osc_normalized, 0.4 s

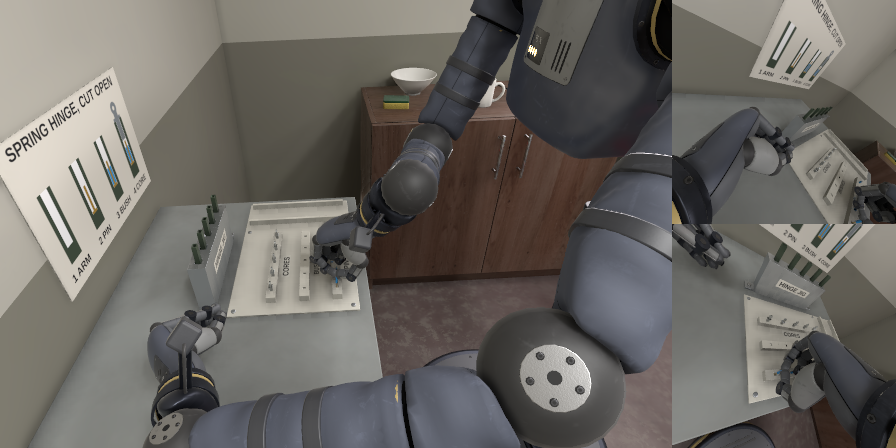R 413 38 27, 1 0 -100, 82 -57 1, 0, tips 17 41 105, 20 52 106, 6 44 68, -10 41 61, -21 40 55. L 592 139 68, -37 -86 -34, -92 40 0, 0, tips 14 -39 123, 22 -48 125, 4 -49 125, -12 -51 122, -28 -53 110. Base. Camera 436 547 499, -4 -81 -58, -100 7 -3

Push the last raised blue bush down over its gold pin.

[-0.005, 0.000, -0.024, 0.000, 0.000, 0.000, 1.00, 0.000, 0.000, 0.000, 0.000, 0.000, 0.000, 0.000, 0.000, 0.000, 0.000, 0.000, 0.000, 0.000, 0.000, 0.000, 0.000, 0.000, 0.000, 0.000, 0.000, 0.000, 1.00, 0.000, 0.000, 0.000, 0.000, 0.000, 0.000, 0.000, 0.000, 0.000, 0.000, 0.000, 0.000, 0.000, 0.000, 0.000, 0.000, 0.000, 0.000]
